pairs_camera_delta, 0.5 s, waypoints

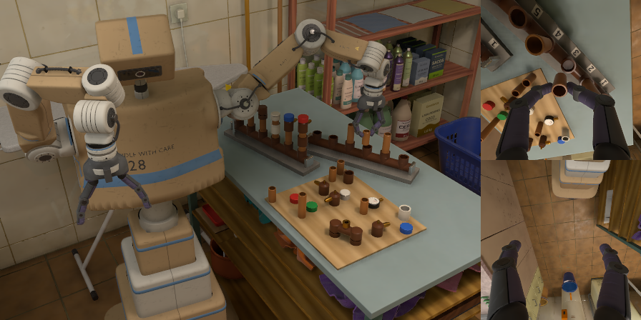R -280 113 1173, 3 84 53, 94 -21 28, 126, tips 0 -74 146, 0 74 147. L 428 -91 1784, 0 85 53, 98 -10 16, 16, tips 0 15 144, 0 -18 145. Base. Camera 1826, -4 -85 -53

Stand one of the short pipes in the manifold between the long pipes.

R: position x=+0 y=+0 z=+0 | L: position x=+14 y=+3 z=+28 rotation rx=+0.2 ry=+0.5 rz=-0.1 grip=-15 thumb thumb_x=+0 thumb_y=-38 thumb_z=-26 index index_x=+0 index_y=+54 index_z=-45 | base forward=+0 left=+0 turn_left=+0.0
